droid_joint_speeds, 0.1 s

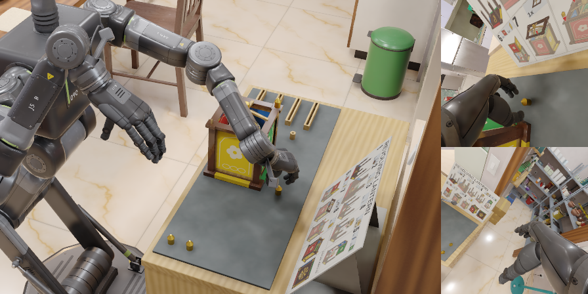R joints 107 60 -50 96 81 -113 30, 415 -361 1366, 0 0 -100, 100 0 0, 96, tips 15 -12 123, 21 106 124, 4 106 125, -13 107 122, -28 104 102. L joints 79 3 -104 46 53 -85 85, 608 139 901, -20 23 -95, -77 -63 0, 39, tips 15 -20 125, 24 -74 125, 6 -74 126, -10 -40 66, -21 -39 59. Torso joints 374. Base. Camera 867 -1164 2119, -25 73 -64, 94 35 3

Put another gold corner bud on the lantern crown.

[0.00, 0.00, 0.00, 0.00, 0.00, 0.00, 0.00, 0.00, 0.000, 0.000, 0.000, 0.000, 0.000, 0.000, 0.000, 0.000, 0.000, 0.000, 0.000, 0.000, 0.000, 0.000, 0.000, -0.17, -0.13, -0.01, -0.32, -0.07, 0.18, -0.05, 0.66, -0.001, -0.072, 0.000, 0.000, 0.049, 0.000, 0.000, 0.061, 0.000, 0.000, 0.000, 0.000, 0.000, 0.000, 0.000, 0.000, 0.000, 0.000, 0.00]
